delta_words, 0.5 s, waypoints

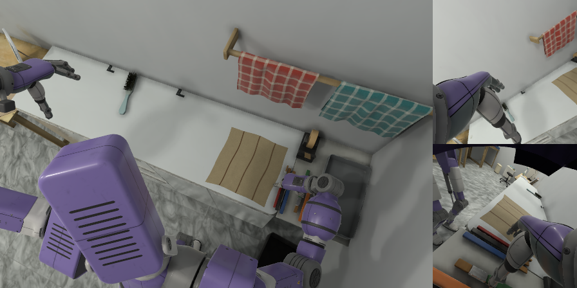R 198 1135 230, 0 100 0, -92 0 40, 70, tips 15 -11 123, 15 103 124, 6 44 74, -10 40 66. L -433 563 362, 0 100 0, -39 0 -92, 96, tips 15 12 123, 21 -106 124, 4 -106 125, -13 -107 122. Base. Camera 1965, -8 93 36, 100 8 0

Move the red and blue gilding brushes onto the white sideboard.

R down 1 close 33t500524486i500476484m500500500r500500500 B500500500
